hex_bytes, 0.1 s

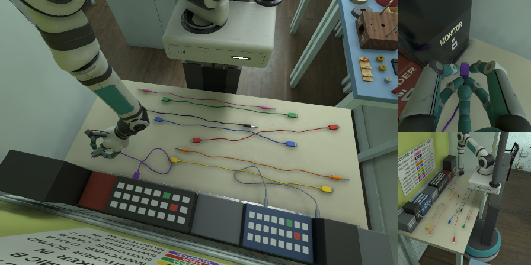R -441 665 230, -77 58 -26, 25 66 71, 21, tips 0 -28 146, 27 -9 147, 3 6 144, 12 -17 93, -9 -3 144. Base. Camera 735, -6 91 41, 100 7 0

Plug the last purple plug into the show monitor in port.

8537E87FE877767780DE5800800800800800800800800800800800800800800800800800800
